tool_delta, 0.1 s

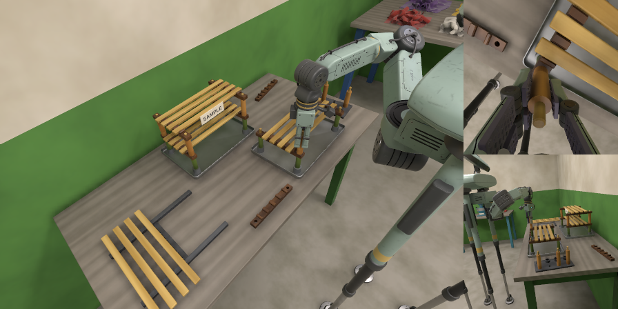R 181 621 631, -1 100 -1, 22 1 98, 20. Base. Camera 1552, -7 73 68, 100 10 0

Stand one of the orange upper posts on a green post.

R500500501500500500510 B500500500
